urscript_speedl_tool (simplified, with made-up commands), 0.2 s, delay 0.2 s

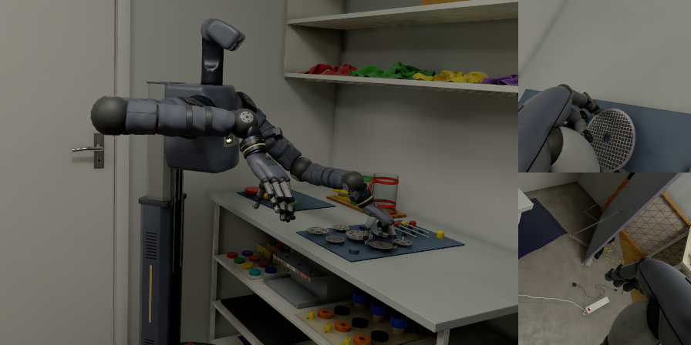R 50 325 1251, 0 100 0, 68 0 -73, 96, tips 15 -12 123, 21 106 124, 4 106 125, -13 107 122, -28 104 102. L 425 540 1704, 0 100 0, -95 0 30, 47, tips 15 -8 124, 15 -96 125, 6 -44 71, -10 -40 63, -21 -39 57. Base. Camera 565, 1 19 98, 100 -5 0

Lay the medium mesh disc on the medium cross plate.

right: speedl(in_tool([0.000, 0.000, 0.000, 0.00, 0.00, 0.00]), a=5)
right: rq_move(0)
right: set_thumb([0.000, 0.000, 0.000])
right: set_index([0.000, 0.000, 0.000])
right: set_middle([0.000, 0.000, 0.000])
right: set_ring([0.000, 0.000, 0.000])
right: set_little([0.000, 0.000, 0.000])
left: speedl(in_tool([-0.027, 0.089, -0.080, 0.00, 0.00, 0.68]), a=5)
left: rq_move(170)
left: set_thumb([0.000, 0.000, 0.000])
left: set_index([0.000, 0.000, 0.000])
left: set_middle([0.000, 0.000, 0.000])
left: set_ring([0.000, 0.000, 0.000])
left: set_little([0.000, 0.000, 0.000])
set_base([0.000, 0.000, 0.00])
